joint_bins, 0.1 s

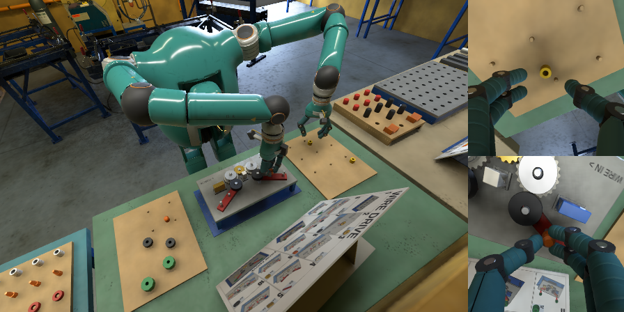R joints 108 22 -88 73 106 -78 -45, 465 71 107, -1 2 -100, -43 90 3, 5, tips 0 -12 146, 12 11 147, -12 10 147. L joints 77 90 -78 122 -87 74 -75, 365 337 62, 0 0 -100, -54 -84 0, 44, tips 0 31 146, 12 -30 147, -12 -30 147. Torso joints 485. Base. Camera 809 -193 650, -62 26 -74, 46 89 -7

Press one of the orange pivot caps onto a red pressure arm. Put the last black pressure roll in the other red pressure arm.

127 128 128 128 127 129 128 0 128 128 128 128 128 128 128 128 128 128 128 128 128 128 128 128 89 128 128 128 128 128 128 128 128 128 128 128 128 128
